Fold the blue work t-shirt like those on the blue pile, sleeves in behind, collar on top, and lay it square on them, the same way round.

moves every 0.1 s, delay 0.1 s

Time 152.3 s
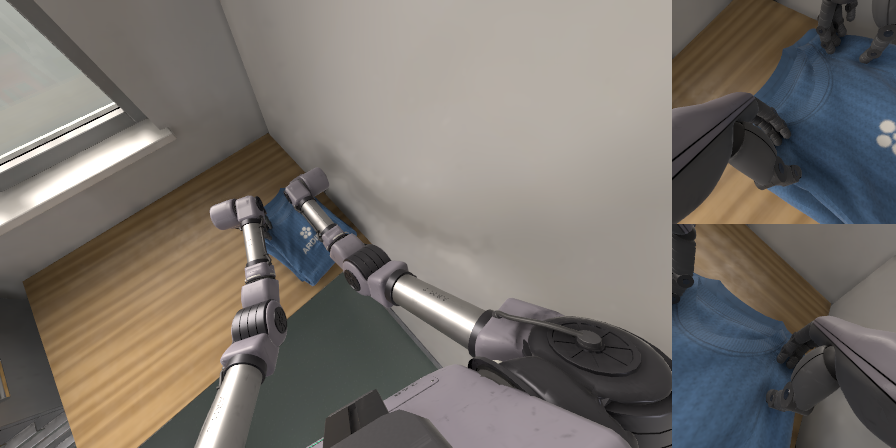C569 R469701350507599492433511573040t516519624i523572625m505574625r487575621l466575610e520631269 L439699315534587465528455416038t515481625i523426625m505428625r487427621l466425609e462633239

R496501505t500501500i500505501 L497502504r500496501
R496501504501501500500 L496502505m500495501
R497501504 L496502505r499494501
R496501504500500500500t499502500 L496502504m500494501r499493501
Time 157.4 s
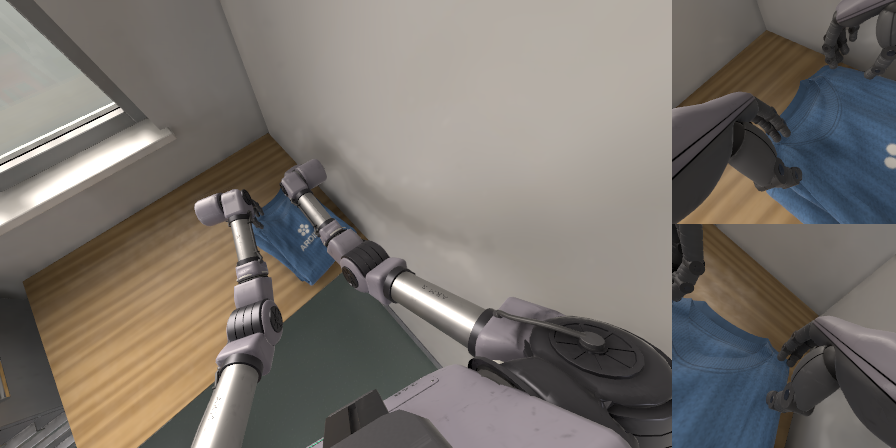C569 R465692356502600498433502574044t515517624i523576625m505577625r487577621l466576610e519630270 L433688324532593482530472409045t515483625i523424625m505422626r486422621l466423609e460633239

R494485516505501505500 L489489514515498503500
R493487517506501505500 L490492513515499503500
R493490516506501505500 L492494510514499504500
R493490516507501506500 L493495509514499505500
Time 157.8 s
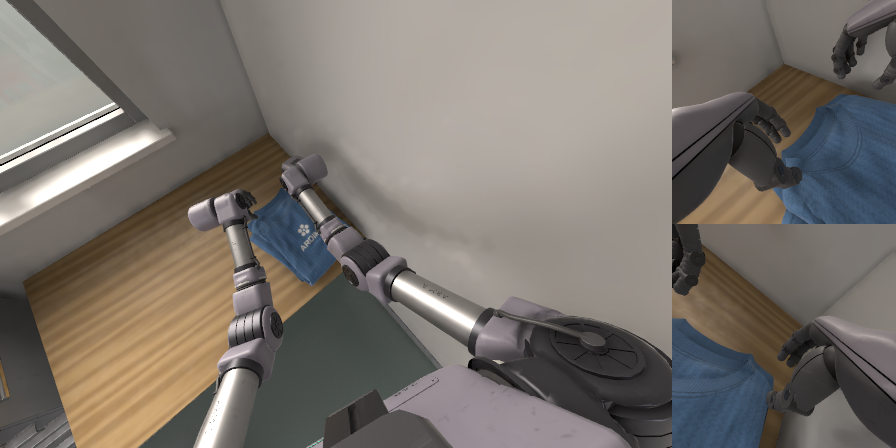C568 R462685362494600506434491575044t515517624i523576625m505577625r487577621l466577610e519629272 L428683332528596504533494406044t515483625i523424625m505424625r487423622l466423609e460636236

R494491516507501506500 L494496509515499506500
R495494515507501506500 L494497508514499506500
R495495514507501506500 L495498506512499505500
R495496513506501505500 L496499505511500504500
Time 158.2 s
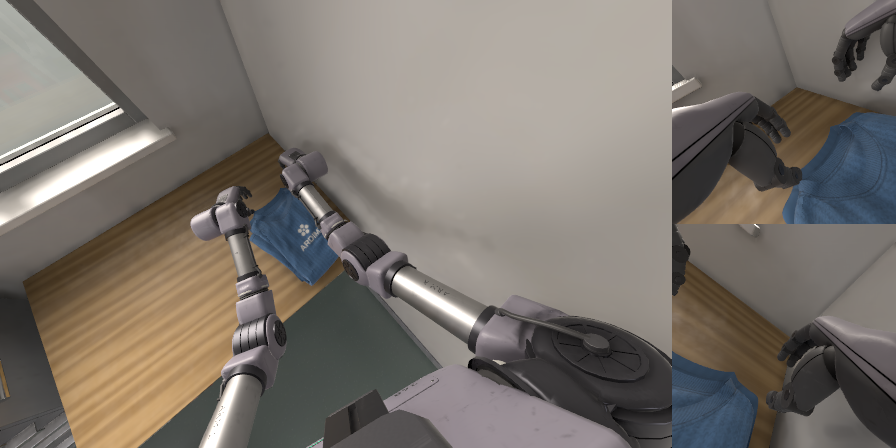C569 R459682369486598516436479574044t515517624i523576625m505577625r487577621l466577610e519627274 L424681336519595524533517407044t515483625i523424625m505424625r487424622l466423609e461640231

R496497510504500504500 L497500503508500503500
R497499506503500503500 L498500502505500502500
R498500503
R499500501 L500500500501500500500
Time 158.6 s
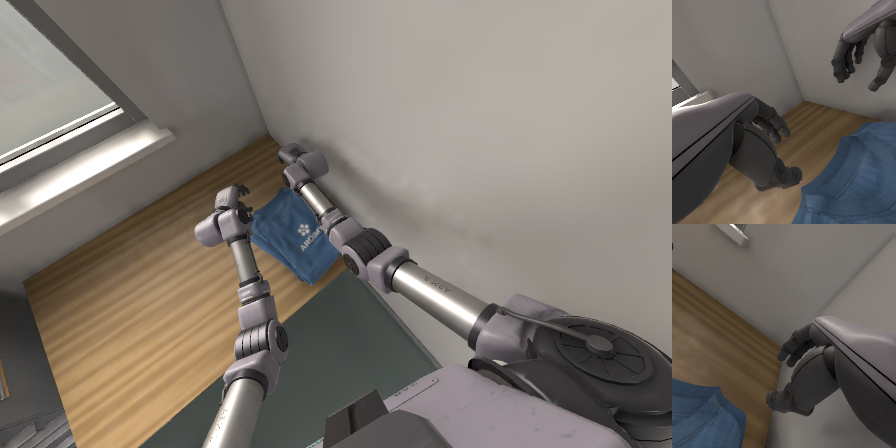C569 R457680374480595523438470573044t515517624i523576625m505577625r487577621l466577610e519625277 L423681338515592536532530410044t515483625i523424625m505424625r487424622l466423609e462641229

hold
hold
hold
B497499500
